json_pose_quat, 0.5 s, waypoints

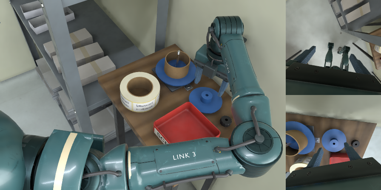R 427 -482 81, 1 0 -100, -49 -87 0, 68. L 388 152 268, 0 0 -100, 0 -100 0, 110. Base. Camera -138 -362 712, 62 9 -78, 15 -99 1
{"right": {"position": [0.427, -0.482, 0.081], "rotation": [0.001, -0.967, 0.255, -0.004], "gripper": 0.068}, "left": {"position": [0.388, 0.152, 0.268], "rotation": [0.000, 1.000, 0.001, 0.001], "gripper": 0.110}, "base": [0.000, 0.000, 0.000]}

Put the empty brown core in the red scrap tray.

{"right": {"position": [0.500, -0.413, 0.139], "gripper": 0.104}}
